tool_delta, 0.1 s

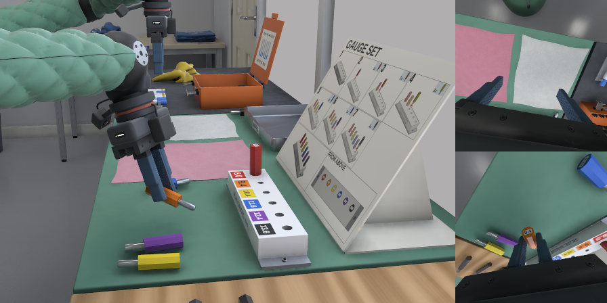R -102 300 729, 29 95 -11, 37 0 93, 20. L -170 182 1252, 0 100 0, -10 0 100, 110. Base. Camera 362, 0 31 95, 100 0 0

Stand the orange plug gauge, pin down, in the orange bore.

R483515494502517507480 L500500500500500500500 B500500500
